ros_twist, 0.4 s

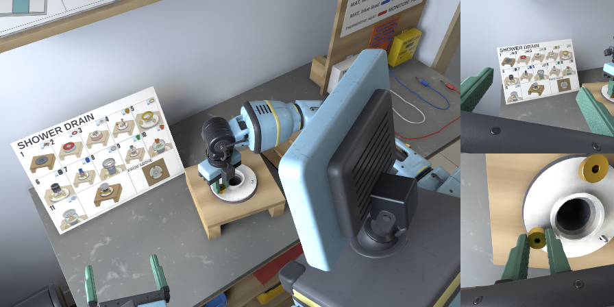R 553 10 965, 0 0 -100, -4 -100 0, 22. L 414 373 1180, 93 -36 -7, -36 -88 -29, 110. Base. Camera 18 448 1910, 49 -43 -76, -67 -74 -1

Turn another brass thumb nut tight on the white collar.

right_twist: {linear: {x: 0.000, y: -0.001, z: -0.001}, angular: {x: 0.00, y: 0.00, z: -2.08}}
right_gripper: {position: 0.000}
left_twist: {linear: {x: 0.000, y: 0.000, z: 0.000}, angular: {x: 0.00, y: 0.00, z: 0.00}}
left_gripper: {position: 0.110}
cmd_vel: {linear: {x: 0.000, y: 0.000}, angular: {z: 0.000}}
